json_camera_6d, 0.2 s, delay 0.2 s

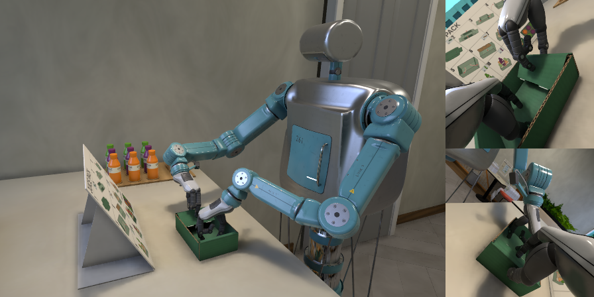R -98 216 1074, 8 99 7, 46 2 -89, 14, tips 15 27 124, 15 68 125, 7 44 73. L -39 280 997, -2 96 28, 99 -2 14, 20, tips 15 -22 124, 15 -71 125, 6 -43 74. Base. Camera 1408, 2 -96 -27
{"right": {"position": [-0.098, 0.216, 1.074], "rotation": [0.885, -0.103, 0.454, 0.459, 0.024, -0.888], "gripper": 0.014, "thumb": [0.015, 0.027, 0.124], "index": [0.015, 0.068, 0.125], "middle": [0.007, 0.044, 0.073]}, "left": {"position": [-0.039, 0.280, 0.997], "rotation": [-0.134, -0.278, 0.951, 0.991, -0.017, 0.135], "gripper": 0.020, "thumb": [0.015, -0.022, 0.124], "index": [0.015, -0.071, 0.125], "middle": [0.006, -0.043, 0.074]}, "base": [0.000, 0.000, 0.000]}

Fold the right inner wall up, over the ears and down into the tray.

{"right": {"position": [-0.099, 0.225, 1.074], "rotation": [0.885, -0.111, 0.452, 0.463, 0.314, -0.829], "gripper": 0.000, "thumb": [0.015, 0.032, 0.123], "index": [0.015, 0.065, 0.125], "middle": [0.007, 0.044, 0.069]}, "left": {"position": [-0.036, 0.300, 1.001], "rotation": [-0.138, -0.269, 0.953, 0.990, -0.043, 0.131], "gripper": 0.004, "thumb": [0.018, -0.029, 0.124], "index": [0.015, -0.071, 0.127], "middle": [0.006, -0.044, 0.074]}, "base": [0.000, 0.000, 0.000]}
